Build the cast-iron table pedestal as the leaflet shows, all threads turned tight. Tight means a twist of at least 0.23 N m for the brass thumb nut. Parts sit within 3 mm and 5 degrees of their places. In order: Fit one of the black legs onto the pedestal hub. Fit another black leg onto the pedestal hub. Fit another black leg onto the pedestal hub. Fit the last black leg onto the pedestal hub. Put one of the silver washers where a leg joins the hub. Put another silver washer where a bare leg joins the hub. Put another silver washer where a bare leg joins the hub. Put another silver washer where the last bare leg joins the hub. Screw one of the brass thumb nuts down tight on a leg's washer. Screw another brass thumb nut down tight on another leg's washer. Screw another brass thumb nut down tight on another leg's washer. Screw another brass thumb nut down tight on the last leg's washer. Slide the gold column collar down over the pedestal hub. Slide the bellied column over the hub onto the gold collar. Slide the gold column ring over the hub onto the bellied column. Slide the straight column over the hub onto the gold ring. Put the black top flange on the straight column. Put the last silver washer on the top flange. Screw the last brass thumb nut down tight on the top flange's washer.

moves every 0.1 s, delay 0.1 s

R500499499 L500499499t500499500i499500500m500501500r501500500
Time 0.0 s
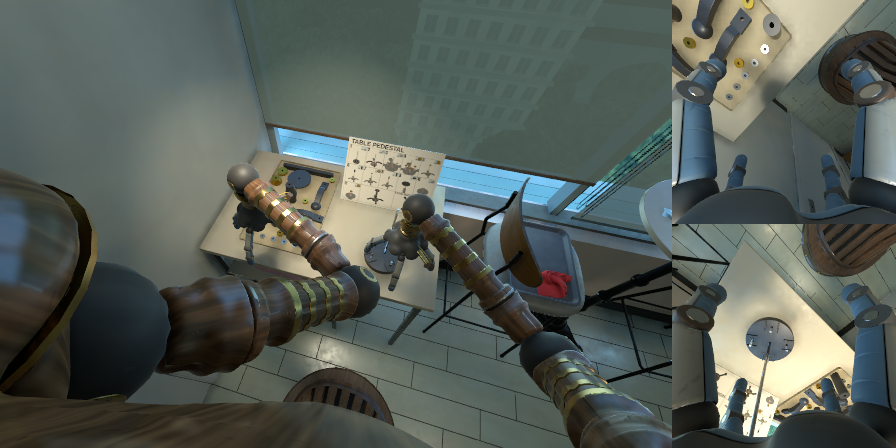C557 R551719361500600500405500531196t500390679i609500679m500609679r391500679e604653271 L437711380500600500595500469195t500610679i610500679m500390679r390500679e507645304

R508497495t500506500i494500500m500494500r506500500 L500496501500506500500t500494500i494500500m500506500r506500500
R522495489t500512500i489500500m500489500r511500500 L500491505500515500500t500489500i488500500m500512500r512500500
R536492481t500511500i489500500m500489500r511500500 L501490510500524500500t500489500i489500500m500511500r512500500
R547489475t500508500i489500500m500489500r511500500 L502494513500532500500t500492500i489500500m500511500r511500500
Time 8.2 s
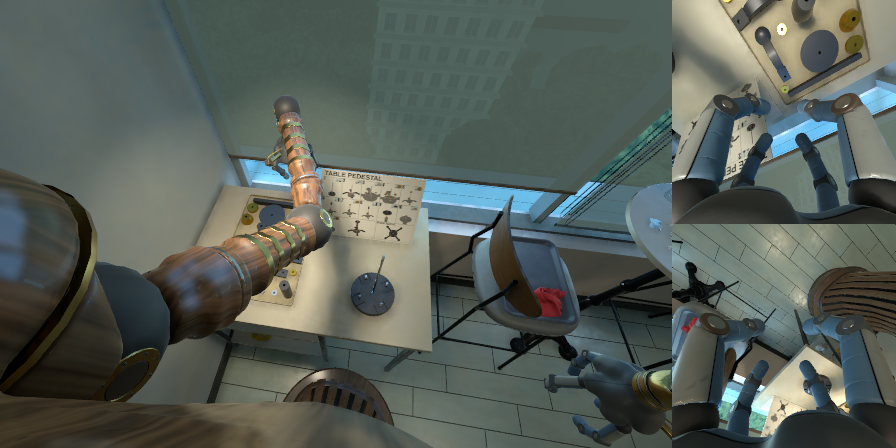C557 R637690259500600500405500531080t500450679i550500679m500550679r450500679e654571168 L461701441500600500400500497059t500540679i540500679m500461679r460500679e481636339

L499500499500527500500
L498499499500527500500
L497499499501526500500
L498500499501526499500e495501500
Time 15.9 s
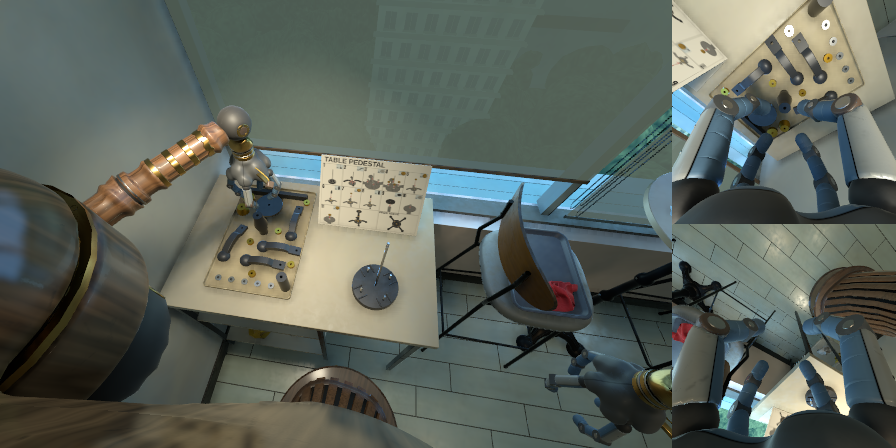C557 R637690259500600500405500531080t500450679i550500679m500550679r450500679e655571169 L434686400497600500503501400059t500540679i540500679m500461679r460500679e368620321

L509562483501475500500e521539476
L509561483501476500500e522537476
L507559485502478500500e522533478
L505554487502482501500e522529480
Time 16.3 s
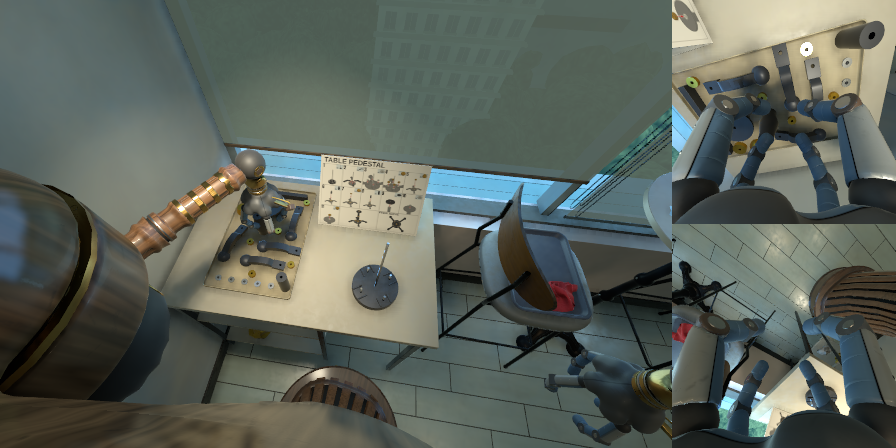C557 R637690259500600500405500531080t500450679i550500679m500550679r450500679e654571169 L438715393497600500542501409059t500540679i540500679m500461679r460500679e376638310

L503544491501488500500e523526483
L501534495501494500500
L500518498
R499499499
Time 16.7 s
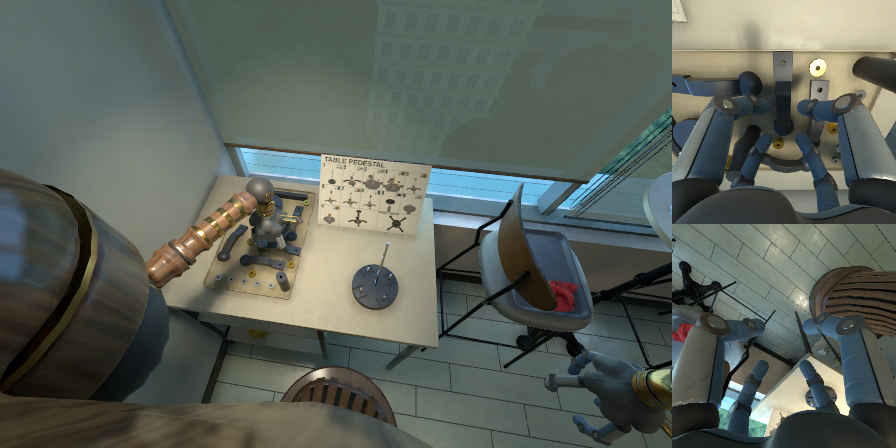C557 R637690259500600500405500531080t500450679i550500679m500550679r450500679e654571169 L439735390497600500559502419059t500540679i540500679m500461679r460500679e385649303

hold
hold
hold
hold
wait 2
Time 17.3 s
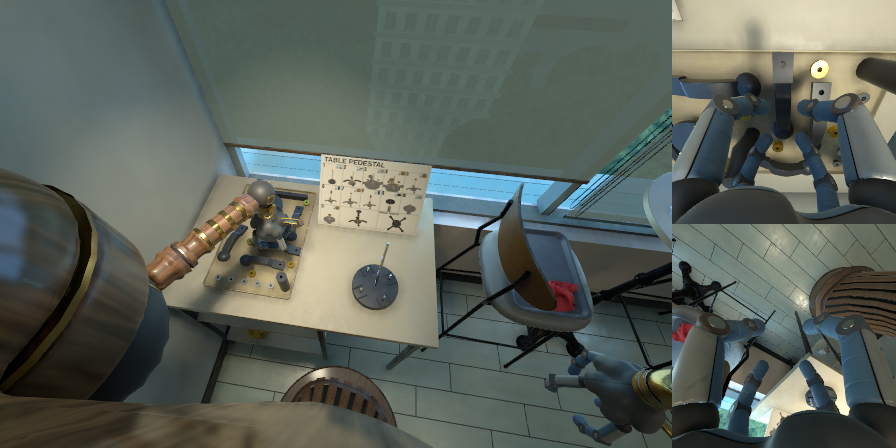C557 R637690259500600500405500531080t500450679i550500679m500550679r450500679e654571169 L439736389496600501559503419059t500540679i540500679m500461679r460500679e385649302

hold
L500511500
L501522501
L500525500499500500500
L499522500
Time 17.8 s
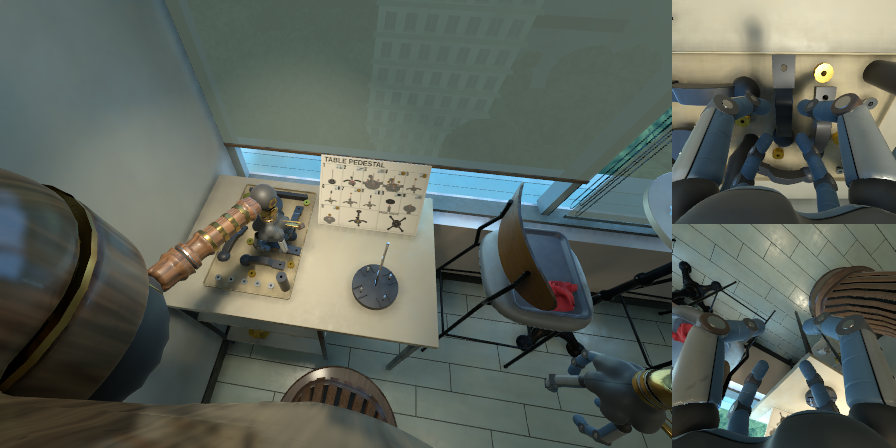C557 R637690259500600500405500531080t500450679i550500679m500550679r450500679e654571169 L440742390496600501559503419059t500540679i540500679m500461679r460500679e388651303

L499517499
L500512499
L499506499
hold
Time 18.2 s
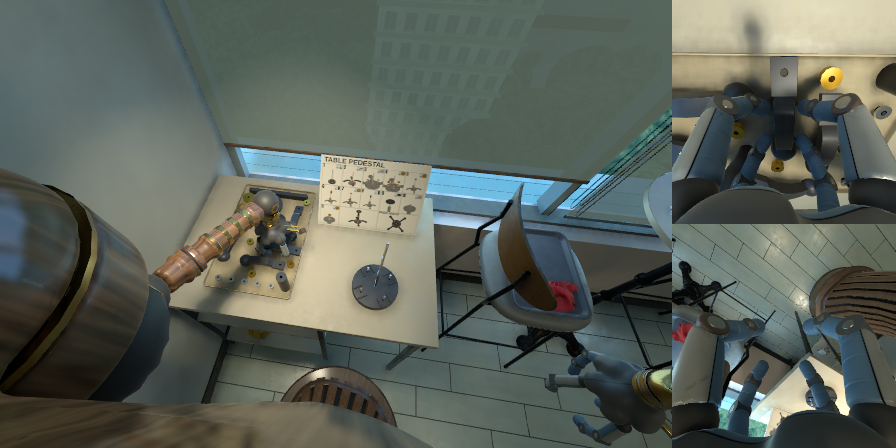C557 R637690259500600500405500531080t500450679i550500679m500550679r450500679e654571169 L440749390496600500559502419059t500540679i540500679m500461679r460500679e391652303

hold
hold
Lt500494500i495500500m500505500r505500500
Lt500488500i489500500m500511500r511500500
Lt500487500i488500500m500512500r512500500
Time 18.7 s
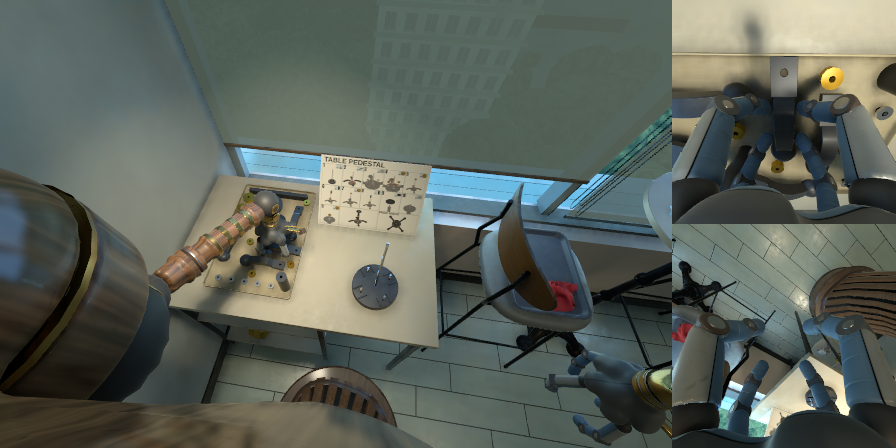C557 R637690259500600500405500531080t500450679i550500679m500550679r450500679e654571169 L440750390496600500559502419053t500536679i537500679m500463679r463500679e391652303

Lt500487500i487500500m500512500r512500500
Lt500495497i494500497m500505497r505500497
Lt500488492i483502490m499517490r516499491
Lt500480487i472503482m498528483r526498484
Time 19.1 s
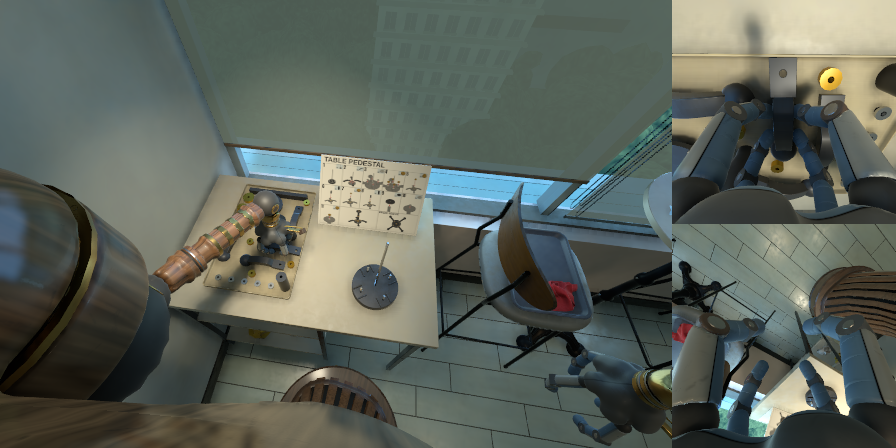C557 R637690259500600500405500531080t500450679i550500679m500550679r450500679e654571169 L440749390497600500559502419040t500529680i530498680m502470679r471501679e391652303

hold
L498498499t500484492i479506489m495519491r518495491
Lt500483491i477508488m494520489r519493490
L499494499t500481490i475509486m493523487r522492488
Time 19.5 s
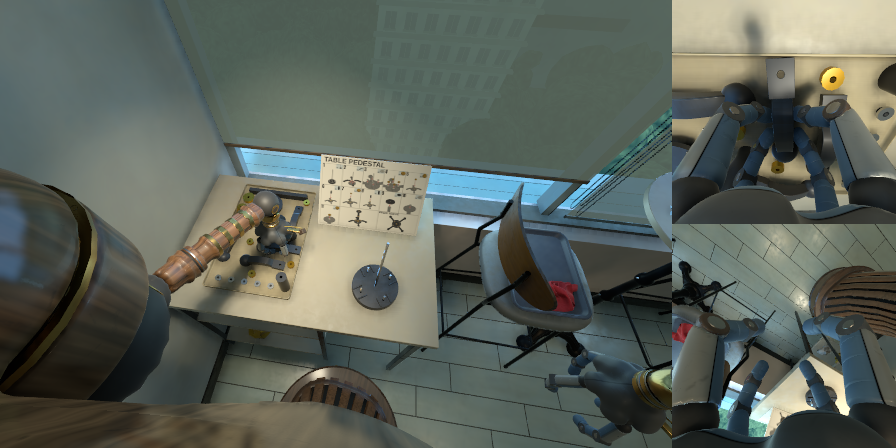C557 R637690259500600500405500531080t500450679i550500679m500550679r450500679e654571168 L440750390496600500559502419034t500527678i527495677m504474677r475504677e391653303

L499487499t500480489i473510485m493525486r524492486e495496502
L502478500i474511485r524491486e493494504
L506469500500502500500i474512485m493525486e493493506
L520468501498508499500m492525486r524490486e499492515
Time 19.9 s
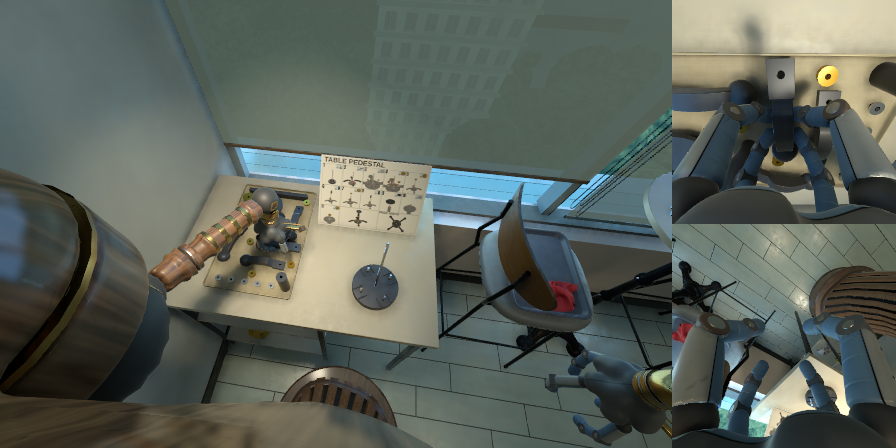C557 R637690259500600500405500531080t500450679i550500679m500550679r450500679e654571168 L441744390497600500559502419033t500527678i527496677m503474677r475504677e389651303

L538476503497515498500i474513485r524489486e509492528
L553485505496521497500e518491538
L560488506496523497500i474515485m491525486r524489486e525490542
L562488506496524496500e529489543
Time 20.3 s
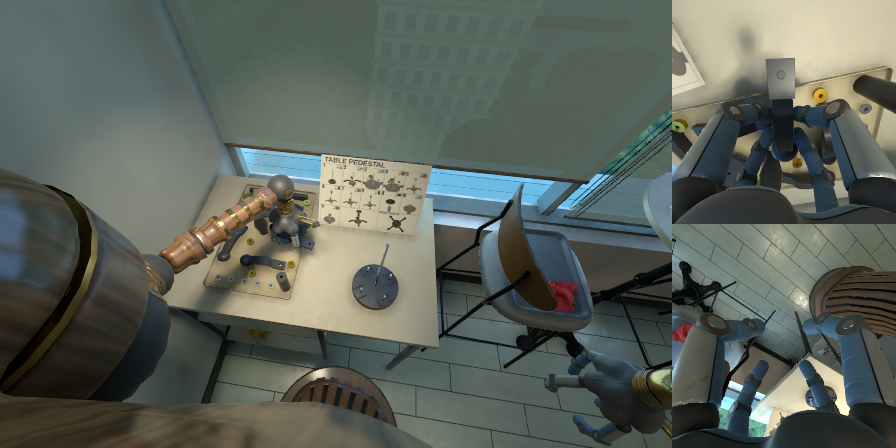C557 R637690259500600500405500531080t500450679i550500679m500550679r450500679e655571169 L459735392500600496537496407033t500527678i527496677m504474677r475504677e392648313

L561487505496524495500t501480489i474516484m490525485r524488486e531488542
L561487505497524495500e534487540
L561486505497524494500t501480489i473517484r524487486e538486538
L560488503497524494500e540486534
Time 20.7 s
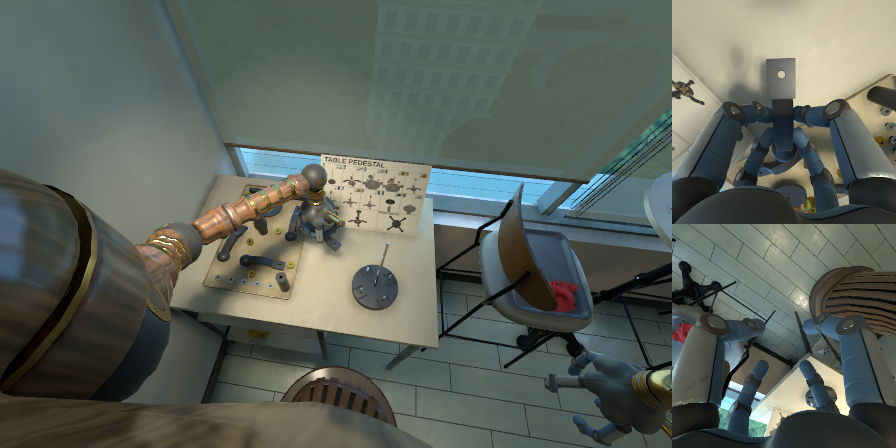C557 R637690259500600500405500531080t500450679i550500679m500550679r450500679e654571168 L487731394503599488500488401033t500527678i527496677m503474677r475503677e405643331

L557492501498522494500t501480489i474519484m489525485r524486485e541487529
L551500493499518494500e536493519
L540510483500513495500t501480489m488525485r524485485
L527515477500507497500
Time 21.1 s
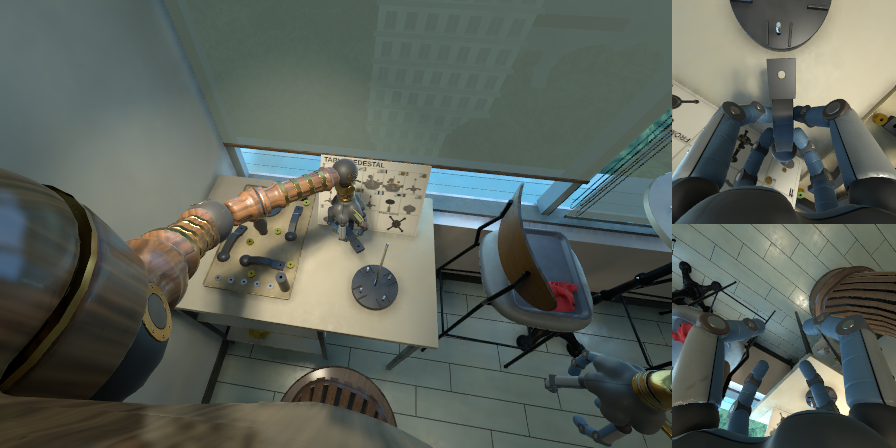C557 R637690259500600500405500531080t500450679i550500679m500550679r450500679e653571168 L511730392507598483469486406033t500527678i527496677m504474677r475503677e422638343

L514514479
L504509486t501480489m487525485r524484485
hold
L498498499t501480489m486525485r524483485
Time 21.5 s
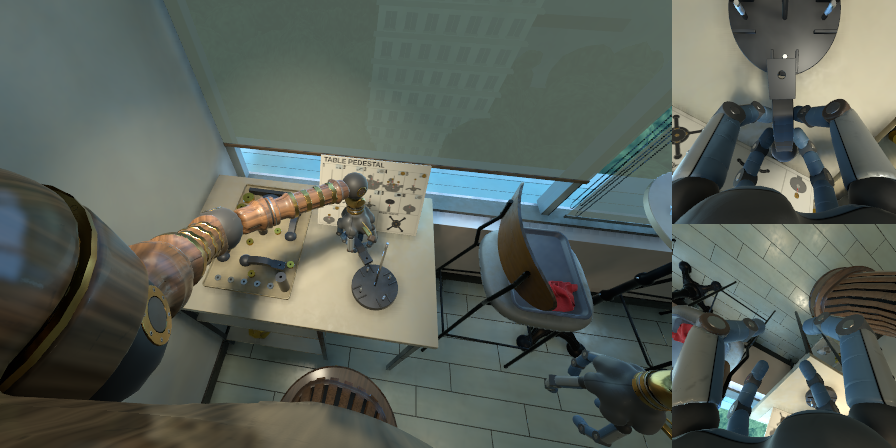C557 R637690259500600500405500531080t500450679i550500679m500550679r450500679e653571168 L517736385507598482465486407033t500527678i527496677m503474677r475503677e427642341

Lt501480489r524482485
Lt501480489
L501498495502501500500t501480489m485525485
L503498488504502501500t501480489r524482485
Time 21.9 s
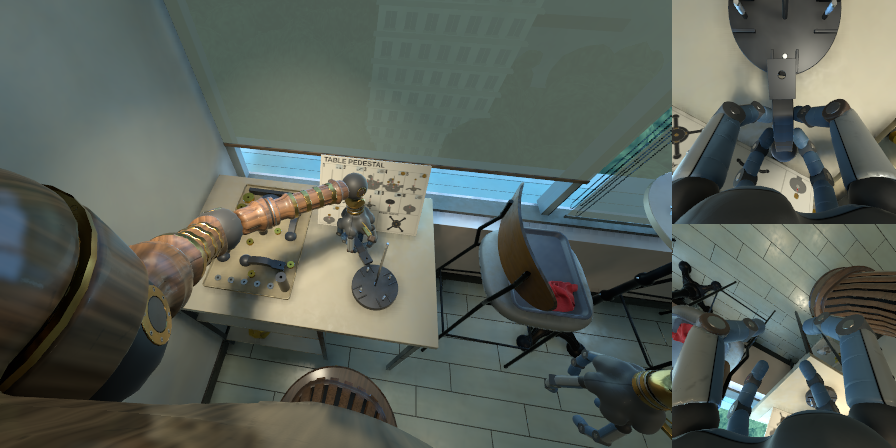C557 R637690259500600500405500531080t500450679i550500679m500550679r450500679e654571168 L517736384508598483465486407033t500527678i527496677m503474677r475503677e427642340

L504500485505502502500t501480489
L504501487504502501500t502480489i474520484m484525485
L502502492t502480488m484525484
L499501497501501500500t502480488e502498502
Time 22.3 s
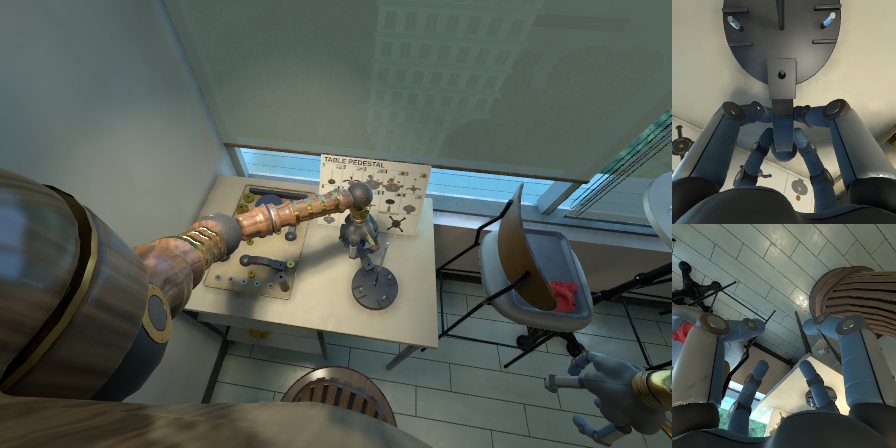C557 R637690259500600500405500531080t500450679i550500679m500550679r450500679e654571168 L520738379506599488462491408033t500527678i527496677m503474677r475503677e427644338

Lt502480488m483525484r524482484e502497504
L499499500t502480489
Lt502480489m483526484
L499498500t502480489
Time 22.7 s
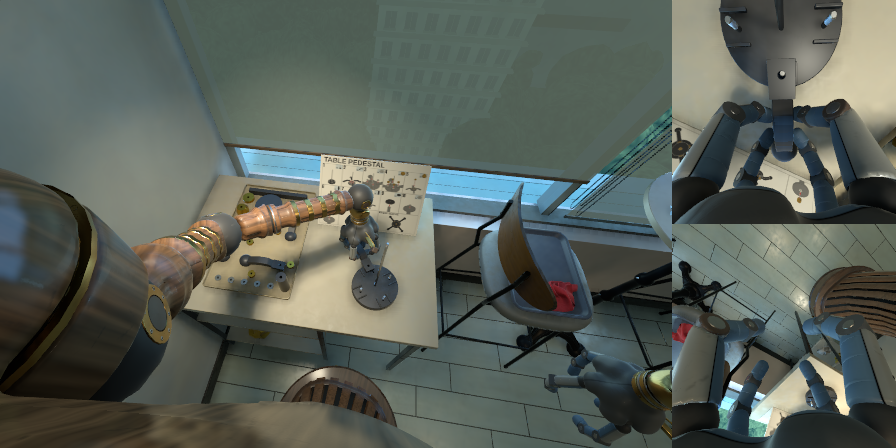C557 R637690259500600500405500531080t500450679i550500679m500550679r450500679e654571168 L520739379505599488462491408033t500527678i527496677m503474677r474503677e427644338

L498498500t502480489m482526484
L497498499t502480489r525482484
L497499498t502480489
L498499498t502480489m482526484
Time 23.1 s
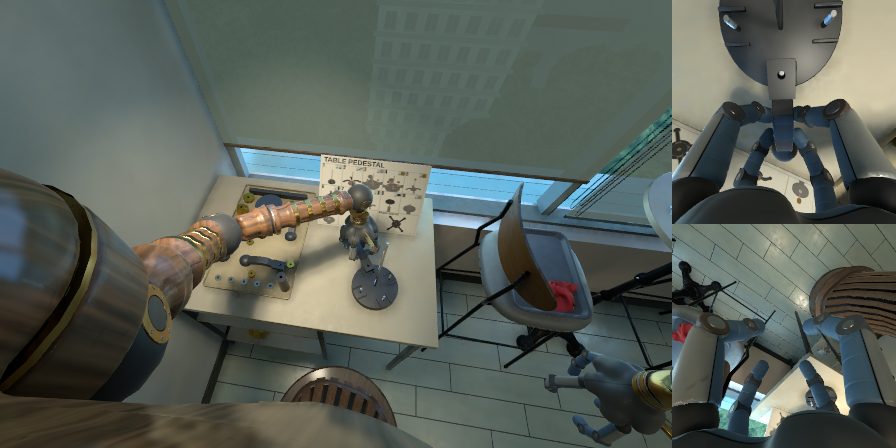C557 R637690259500600500405500531080t500450679i550500679m500550679r450500679e654571168 L519739379505599488462491408033t500527678i527496677m503474677r474503677e427644338

L499499498t502480489
L500499499t502480489
Lt502480488
L500498500t502480488
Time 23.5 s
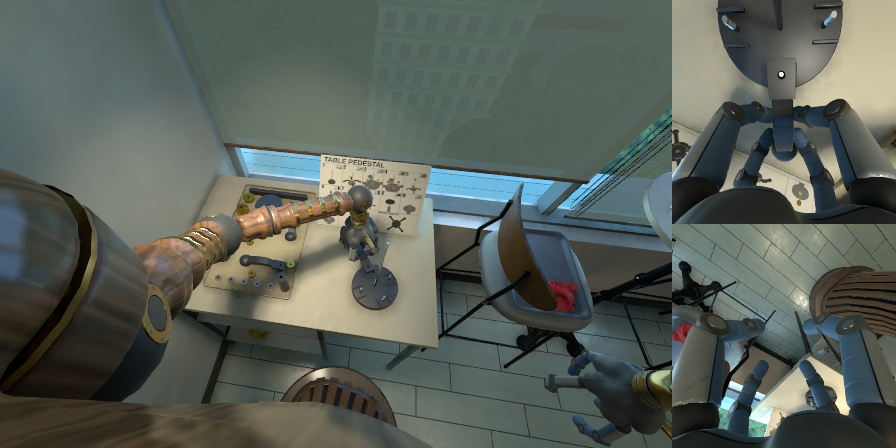C557 R637690259500600500405500531080t500450679i550500679m500550679r450500679e654571168 L520740379505599488462491408033t500527678i527496677m503473677r474503677e427644338

L500499500501500500500t502480488
L498500500t502480489
L498500500t502480489m481526483
Lt502480489
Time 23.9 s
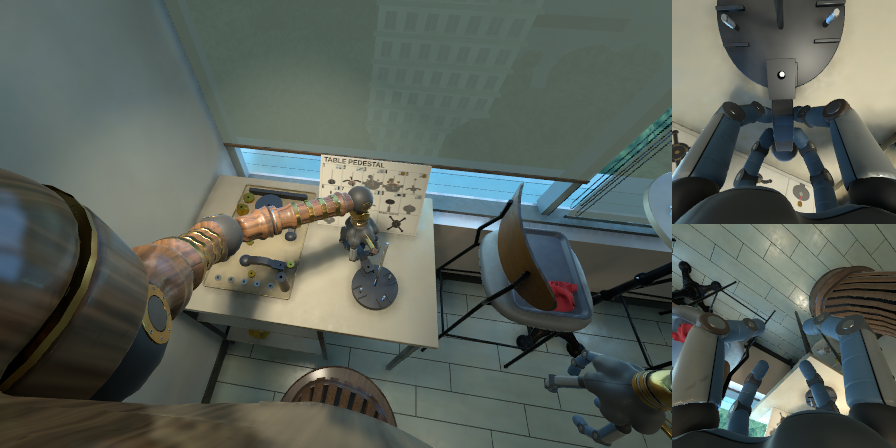C557 R637690259500600500405500531080t500450679i550500679m500550679r450500679e654571168 L520741379505599489461492408033t500527677i527496677m503474677r474503677e427644338

Lt502480489
L498497500t502480489
Lt502480489
L498497500501499501500t502480489
L498497499503499501500t502480489
L499500499504500501500t502480489r524482485
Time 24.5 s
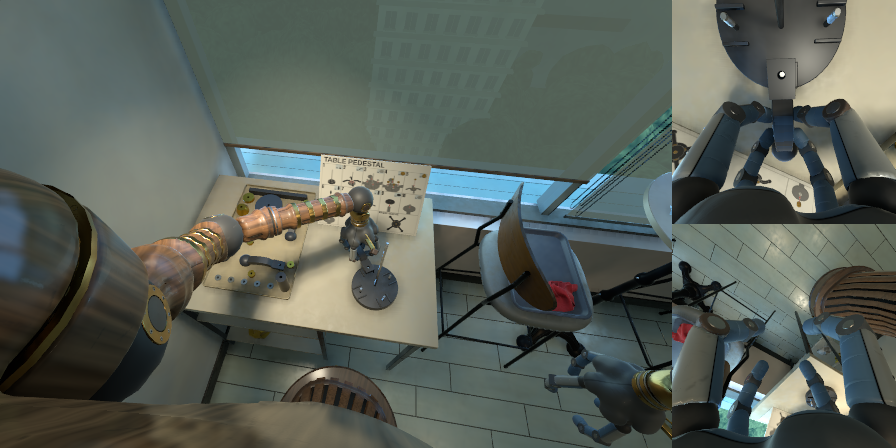C557 R637690259500600500405500531080t500450679i550500679m500550679r450500679e654571168 L520741379505599489462492408033t500527678i527496677m503474677r474503677e427644338

L499504499t502480489
L498508500t503480489
L498510500t503480488
L498509500500500500500t503480488
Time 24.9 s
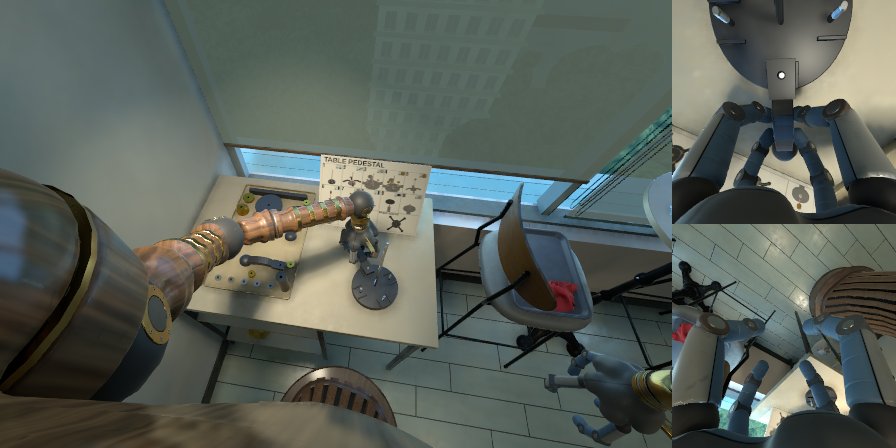C557 R637690259500600500405500531080t500450679i550500679m500550679r450500679e654571168 L520745379504600492462494408033t500527677i527496677m503473677r474503677e428645337

L498507500499500499500t503480489r525482484
L498506500499500499500t503480490
Lt503480490
Lt503480490
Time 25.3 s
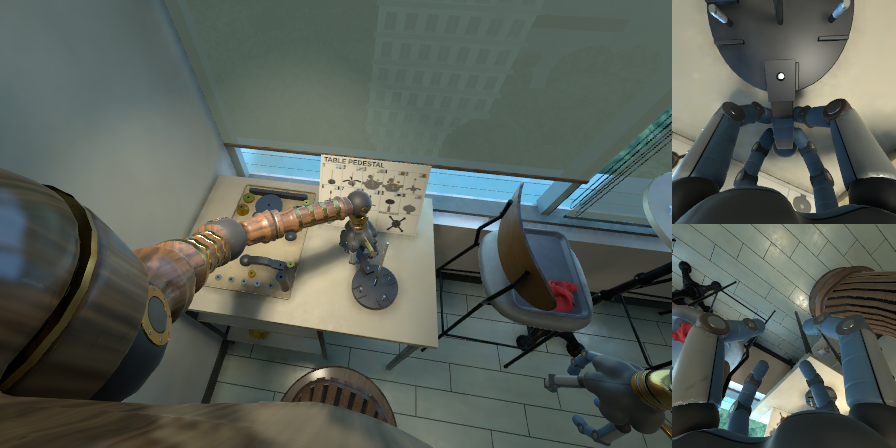C557 R637690259500600500405500531080t500450679i550500679m500550679r450500679e654571169 L520747379506599487462491408033t500526677i526496676m502473677r474503677e429646337

Lt503480490
Lt503480490i475520485
L498504501502500501500t501490495i486509493m493515492r514492492
Lt500500499i499500500m500501500r501500500
L497504500t500501500i501500500m500499500r499500500
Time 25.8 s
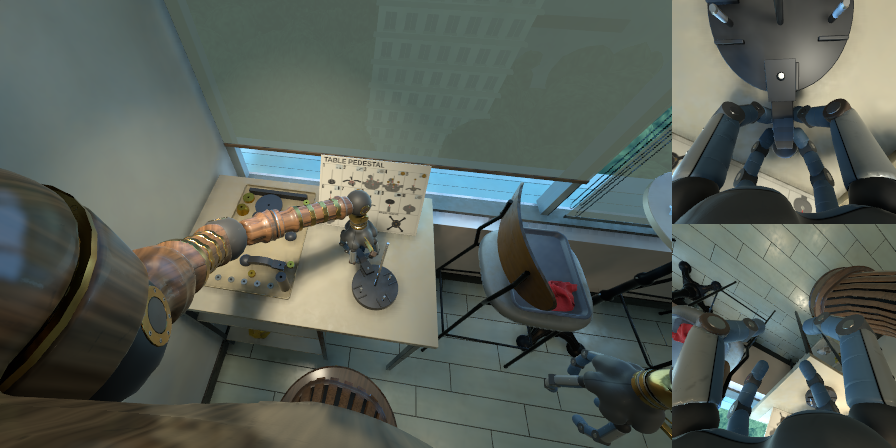C557 R637690260500600500405500531080t500450679i550500679m500550679r450500679e654571169 L520747380506599487461490408034t500527677i527495677m503473677r474503677e430646337

Lt500501500i501500500m499498500r498499500
Lt500501500i501501499m498498500r497498500
Lt500502499i501501499m498497500r497498500
Lt500508500i508503500m497491500r490497500
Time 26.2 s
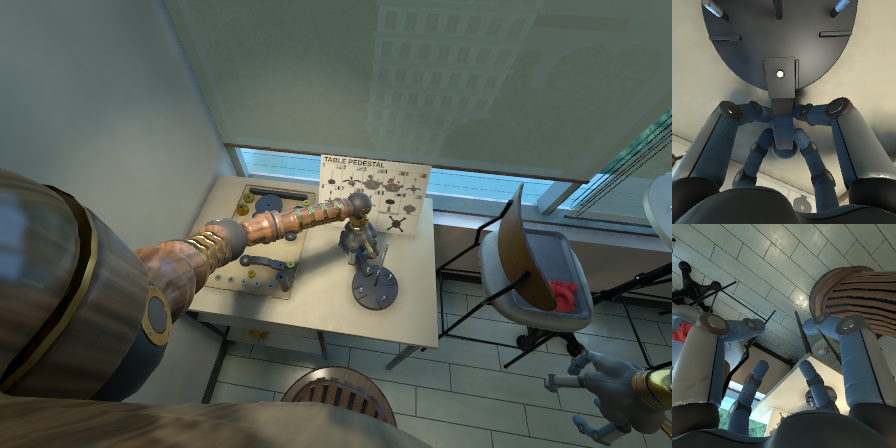C557 R637690259500600500405500531080t500450679i550500679m500550679r450500679e654571168 L520748379506599489462492408040t500530678i530495677m503470678r471504678e430646336

Lt500510501i511505502m497489501r489497501
Lt500506501i510505502m498493501r493498501
Lt500502501i503502502
L499499500499499500500
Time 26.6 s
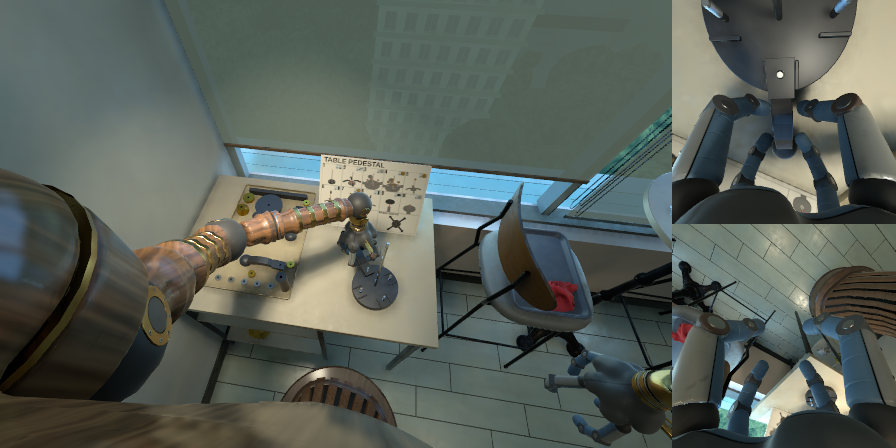C557 R637690259500600500405500531080t500450679i550500679m500550679r450500679e654571169 L520748379506599489462492408058t500539678i540500678m500461678r462501678e430646336

L499497501497499499500
L498496501496499498500
L498496501496499498500e503496506
L498497501496499498500
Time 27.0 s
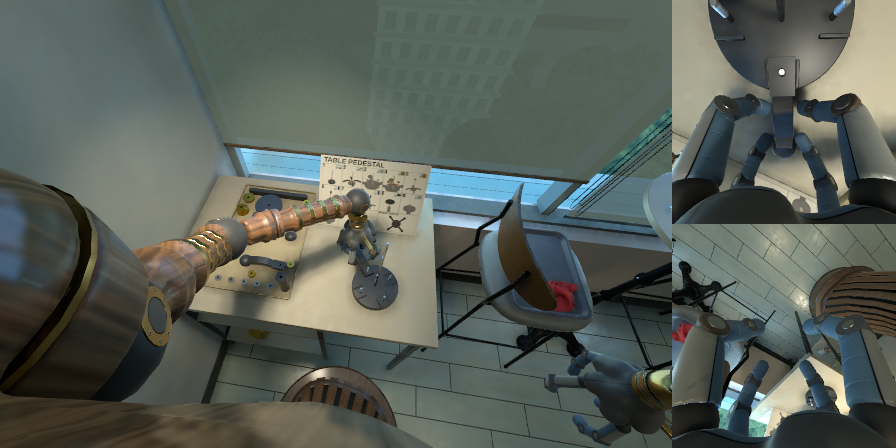C557 R637690259500600500405500531080t500450679i550500679m500550679r450500679e654571169 L519747380507599485463488408058t500539679i539500679m500461679r462501678e430646337

L499497501496498499500
L499498500497499499500
hold
L498499500
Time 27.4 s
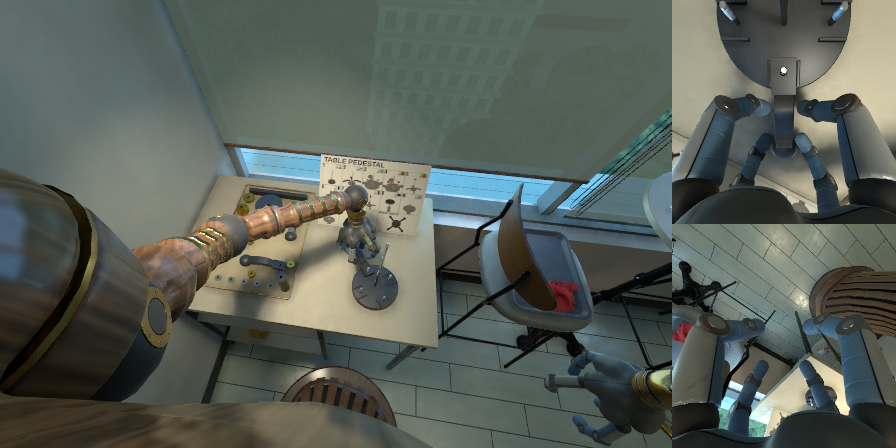C557 R637690259500600500405500531080t500450679i550500679m500550679r450500679e654571168 L519746380509598480464484408058t500539679i539500679m500461679r462500678e431645338

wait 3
Lt500501500i501500499m500499500r499500500
hold
L499497499i501500500
L498485500500499500500
L495472501500496501500
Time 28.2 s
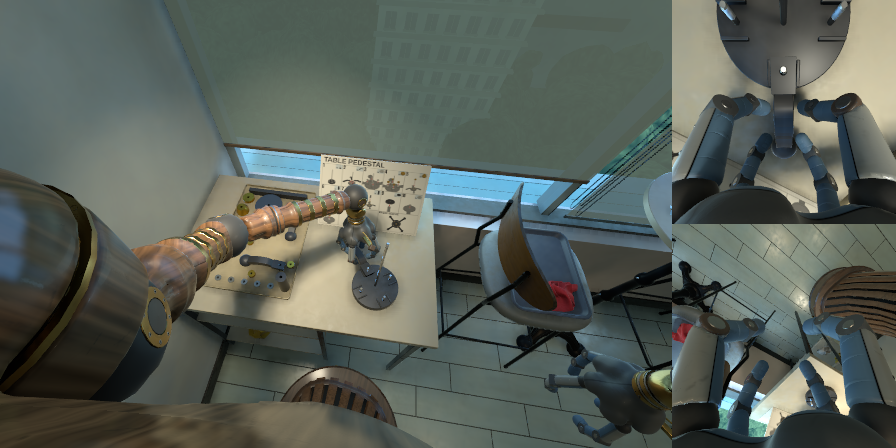C557 R637690259500600500405500531080t500450679i550500679m500550679r450500679e654571168 L519746380509598480464484408060t500540679i539500678m500460679r461501678e431645338

L486463507499486503500e485493505
L476460513498476506500e482492504
L470462517497469508500e482494501
L467467518497465508500e485497499
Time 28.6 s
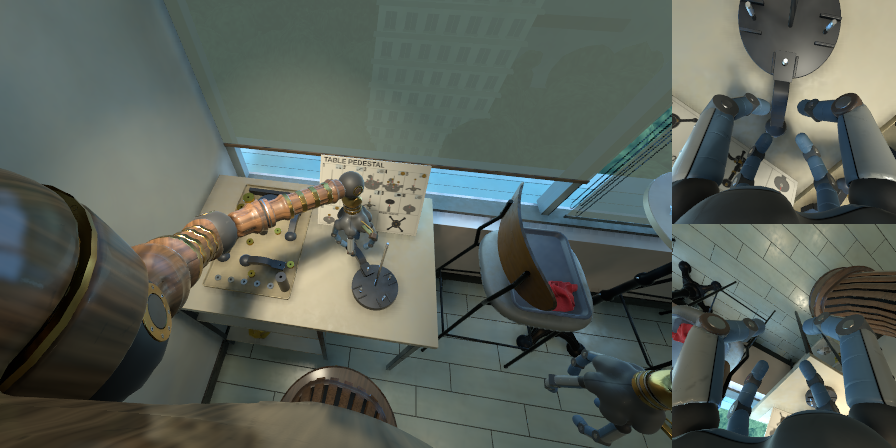C557 R637690259500600500405500531080t500450679i550500679m500550679r450500679e654571168 L514731384508598481484483403060t500540679i540500679m500460679r461501678e423643339

L466473520498464509500e487498498
L465478520498464509500e490498498
L466484519498464509500e492499498
L466489519499464509500e494500498
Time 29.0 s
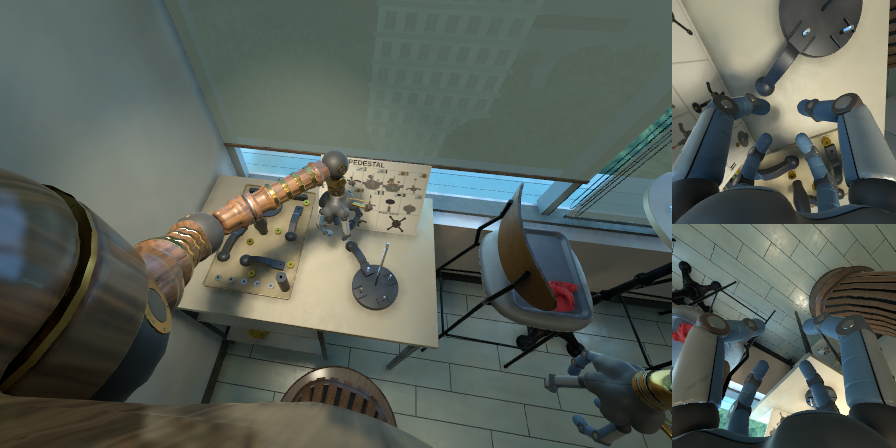C557 R637690259500600500405500531080t500450679i550500679m500550679r450500679e654571168 L500719392506598482539481410060t500540679i540500679m500460679r461501678e416642337

L466494519499464509500e495501497
L465497520500464508500e496501497
L465500520500464508500e497501497
L466502520500464508500e499501499
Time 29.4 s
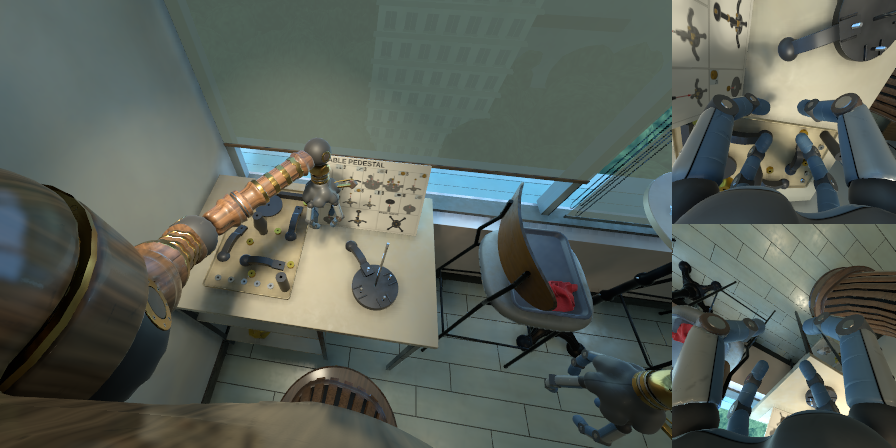C557 R637690259500600500405500531080t500450679i550500679m500550679r450500679e654571168 L485716401504598483583488445060t500540679i540500679m500460679r461501678e413643335

L467504519501464508500e500501499
L466507519501464508500e501501499
L466512519501465508500e503500500
L466517519502465508500e504500502
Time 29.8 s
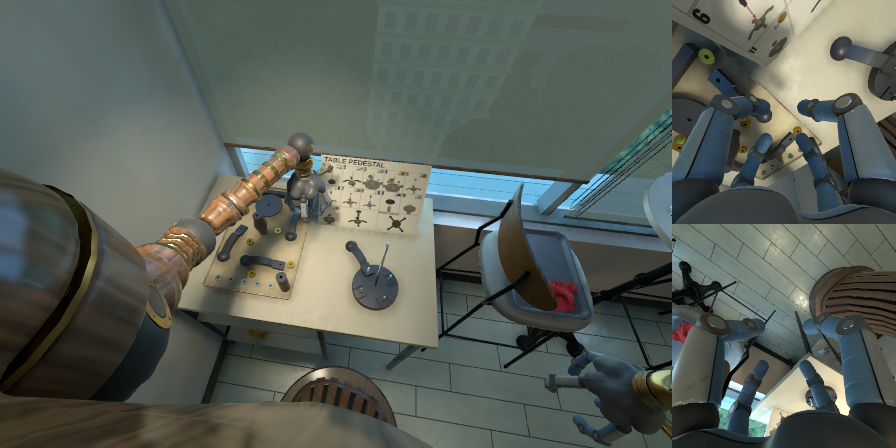C557 R637690259500600500405500531080t500450679i550500679m500550679r450500679e654571168 L470718411501599484600499498060t500540679i540500679m500460679r461501678e413643334

L468523519502466507500e506500503
L471528517502469506500e508500504
L480530511502479505500e509500504
L489527506502489503500e509500503
